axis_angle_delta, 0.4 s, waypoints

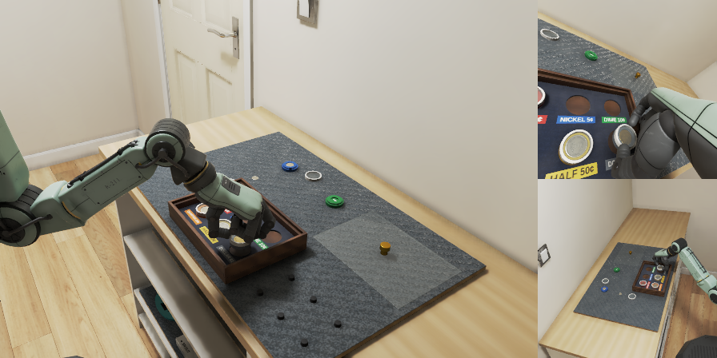R 441 -308 61, 0 0 -100, 71 -71 0, 23, tips 23 27 129, 23 84 131, 8 54 77, -14 51 68. Base. Camera -34 -903 674, 58 62 -52, 74 -67 1

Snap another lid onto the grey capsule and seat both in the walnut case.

position: -0.1 0.1 -1.2; rotation: 0.64 0.47 0.61 0.1; gripper: 0.8; thumb: 0.0 0.4 -0.1; index: 0.1 -0.6 -0.2; ring: 0.0 0.0 0.0
base: 0.0 0.0 0.0
